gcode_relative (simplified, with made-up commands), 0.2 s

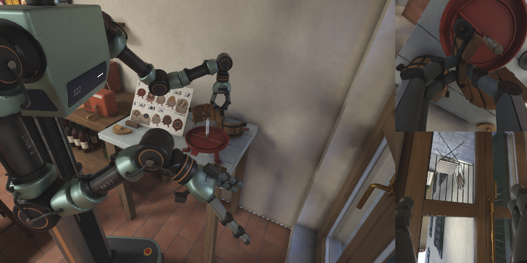R 554 -262 324, 78 -5 -62, 0 100 -8, 126, tips 0 -75 146, 12 74 147, -12 74 147. L 538 405 251, -1 1 -100, -98 -21 1, 4, tips 0 11 145, 12 -10 146, -12 -10 146. Base. Camera 469 -587 730, -4 85 -53, 100 5 2

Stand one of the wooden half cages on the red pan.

T2 G91 G1 X15.9 Y-6.3 Z-34.5 A0.6 B3.4 C1.7 S0.0
